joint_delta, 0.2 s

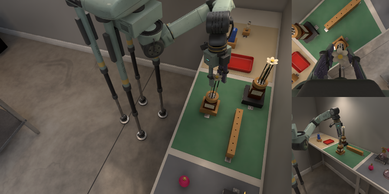R joints -60 109 57 116 66 102 133, 620 -35 212, 19 -5 -98, -31 -95 -1, 38. Torso joints 617. Base. Camera 830 -571 868, -47 36 -81, 73 68 -12

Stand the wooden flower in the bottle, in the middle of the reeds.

R500498501499497500500518 B500500500
